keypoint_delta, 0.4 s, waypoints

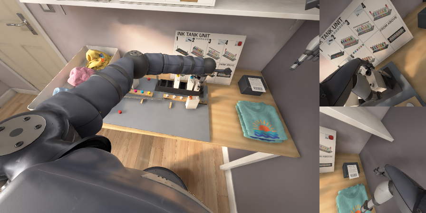R 527 277 390, 0 100 0, 81 0 58, 96, tips 15 -12 123, 21 106 124, 4 106 125, -13 107 122, -28 104 102. L 240 530 536, 0 100 0, -18 0 -98, 70, tips 14 -4 125, 24 -89 126, 7 -89 126, -10 -41 58, -22 -40 52. Base. Head 27 56. Camera 619, 0 83 56, 100 0 0

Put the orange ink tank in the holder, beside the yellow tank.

R500500500 L498478496504499495497499505t501501500i500497500m499498500r500500505l501501508 B500500500
